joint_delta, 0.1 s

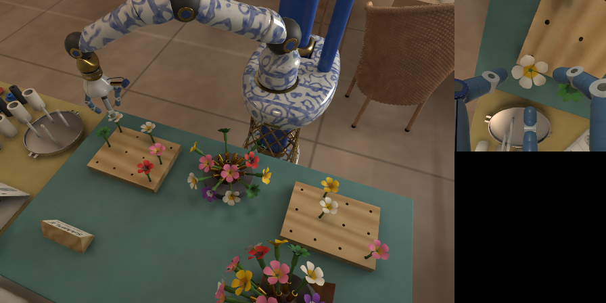R joints 50 56 -17 61 16 65 -59, 383 -512 146, 1 0 -100, 99 -12 1, 62, tips 0 -39 146, 34 19 146, -34 19 146. Torso joints 565. Base. Camera 899 139 867, -55 -22 -81, -36 93 -1

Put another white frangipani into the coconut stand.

R499497500508500494499499t500500500i500500500m500500500 B500500500
